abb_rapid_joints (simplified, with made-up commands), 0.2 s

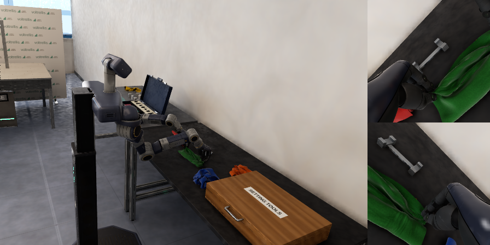R joints -40 45 48 75 -19 -69 -23, 626 -81 891, 5 1 -100, 97 22 5, 0, tips 12 45 124, 20 50 125, 4 53 126, -13 47 122, -27 49 109. L joints 34 57 -78 84 29 -66 42, 602 117 895, 6 0 -100, -99 12 -6, 0, tips 16 -40 125, 23 -52 126, 3 -47 126, -13 -47 122, -28 -49 109. Torso joints 597. Base. Camera -312 -1577 1799, 43 83 -35, 90 -43 8
T_ROB_R: MoveAbsJ [-39.8,45.0,48.3,75.2,-18.6,-68.7,-22.6], v10, fine, tool0;
T_ROB_R: g_MoveTo 0.0;
T_ROB_R: Set_thumb [12.0,45.5,123.8];
T_ROB_R: Set_index [20.3,49.8,125.4];
T_ROB_R: Set_middle [3.7,52.5,126.1];
T_ROB_R: Set_ring [-12.8,46.7,121.7];
T_ROB_R: Set_little [-27.3,48.6,109.2];
T_ROB_L: MoveAbsJ [33.6,56.8,-77.7,83.9,29.2,-65.6,41.9], v10, fine, tool0;
T_ROB_L: g_MoveTo 0.0;
T_ROB_L: Set_thumb [15.7,-39.8,125.2];
T_ROB_L: Set_index [22.7,-52.4,126.3];
T_ROB_L: Set_middle [3.1,-47.3,125.6];
T_ROB_L: Set_ring [-12.7,-47.5,122.0];
T_ROB_L: Set_little [-27.6,-49.2,109.5];
Set_torso [597.1];
Set_base [0.0,0.0,0.0];

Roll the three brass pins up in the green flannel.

T_ROB_R: MoveAbsJ [-39.7,45.3,48.1,75.7,-18.4,-69.6,-23.2], v30, fine, tool0;
T_ROB_R: Set_thumb [16.7,64.2,116.1];
T_ROB_R: Set_index [19.4,37.6,120.0];
T_ROB_R: Set_middle [4.9,46.1,122.5];
T_ROB_R: Set_ring [-12.8,46.6,121.7];
T_ROB_R: Set_little [-28.0,49.5,109.1];
T_ROB_L: MoveAbsJ [33.8,56.9,-77.7,84.5,29.2,-66.1,42.0], v20, fine, tool0;
T_ROB_L: Set_thumb [17.5,-61.7,116.5];
T_ROB_L: Set_index [19.6,-39.8,121.1];
T_ROB_L: Set_middle [4.3,-41.3,122.2];
T_ROB_L: Set_ring [-12.7,-47.4,122.0];
T_ROB_L: Set_little [-27.0,-48.9,109.4];
Set_base [0.0,0.1,0.0];
